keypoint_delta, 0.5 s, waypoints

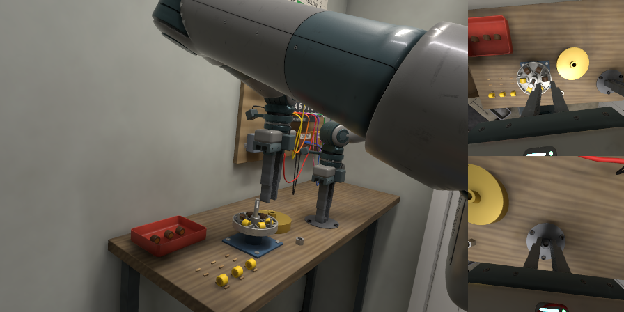R 305 333 932, 0 100 0, 64 0 77, 24. L 109 230 764, 0 100 0, 58 0 81, 24. Base. Camera 349, 2 18 98, 100 -9 0

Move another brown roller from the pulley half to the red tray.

R500500500516500517485500481 L494545503502500499497500503 B500500500
